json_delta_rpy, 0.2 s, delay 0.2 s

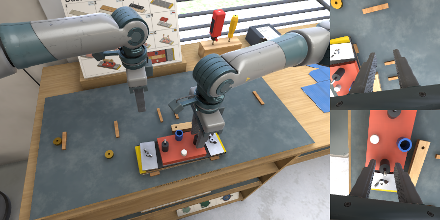R 433 -55 88, 0 1 -100, 100 -4 0, 39. L 578 91 135, 0 -1 -100, 100 -8 0, 36. Base. Camera 161 124 632, 59 -16 -79, -26 -96 0

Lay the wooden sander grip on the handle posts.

{"right": {"position": {"x": -6.1, "y": -12.0, "z": 29.2}, "rotation": {"roll": 0.0, "pitch": 0.0, "yaw": 13.8}}}
